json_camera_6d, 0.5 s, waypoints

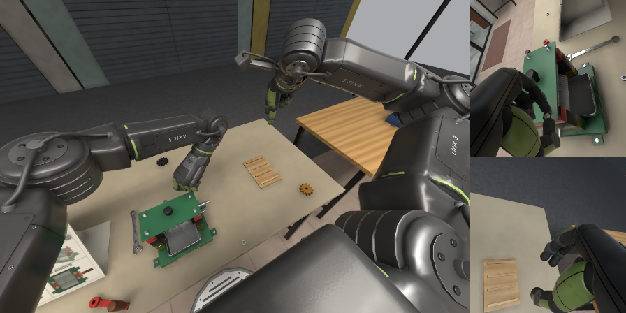R 110 -127 482, -1 67 74, 12 -73 67, 38, tips 15 21 124, 23 74 125, 6 73 125, -10 40 66, -21 39 59. L -141 95 510, -1 67 74, 66 -55 51, 2, tips 18 -34 106, 19 -58 108, 6 -44 64, -10 -41 58, -22 -40 52. Base. Head -28 47. Camera 1423, 0 -68 -73
{"right": {"position": [0.110, -0.127, 0.482], "rotation": [-0.993, -0.095, 0.075, 0.121, -0.732, 0.670], "gripper": 0.038, "thumb": [0.015, 0.021, 0.124], "index": [0.023, 0.074, 0.125], "middle": [0.006, 0.073, 0.125], "ring": [-0.010, 0.040, 0.066], "little": [-0.021, 0.039, 0.059]}, "left": {"position": [-0.141, 0.095, 0.510], "rotation": [-0.747, -0.497, 0.441, 0.665, -0.546, 0.510], "gripper": 0.002, "thumb": [0.018, -0.034, 0.106], "index": [0.019, -0.058, 0.108], "middle": [0.006, -0.044, 0.064], "ring": [-0.010, -0.041, 0.058], "little": [-0.022, -0.040, 0.052]}, "base": [0.000, 0.000, 0.000], "head": [-0.488, 0.820]}

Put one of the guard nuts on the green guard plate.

{"right": {"position": [0.109, -0.127, 0.482], "rotation": [-0.993, -0.095, 0.076, 0.121, -0.732, 0.671], "gripper": 0.038, "thumb": [0.015, 0.021, 0.124], "index": [0.023, 0.074, 0.125], "middle": [0.006, 0.074, 0.125], "ring": [-0.010, 0.040, 0.066], "little": [-0.021, 0.040, 0.059]}, "left": {"position": [-0.113, 0.158, 0.461], "rotation": [-0.871, -0.363, 0.332, 0.492, -0.639, 0.592], "gripper": 0.000, "thumb": [0.018, -0.036, 0.104], "index": [0.019, -0.054, 0.106], "middle": [0.006, -0.044, 0.064], "ring": [-0.010, -0.041, 0.058], "little": [-0.021, -0.040, 0.053]}, "base": [0.000, 0.000, 0.000], "head": [-0.488, 0.820]}
